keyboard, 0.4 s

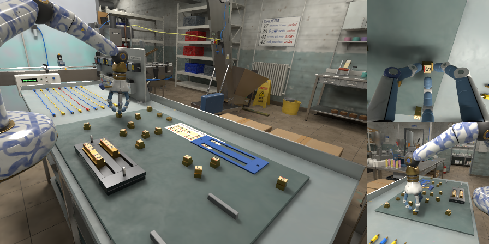R -304 298 924, -6 100 -8, -38 5 92, 29, tips 0 -23 146, 19 11 146, -20 11 146. Base. Camera 346, 2 35 94, 100 -4 0

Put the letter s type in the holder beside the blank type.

> a1 f8 x10 thumb 0 6 0 index -3 -2 0 middle 6 -3 0
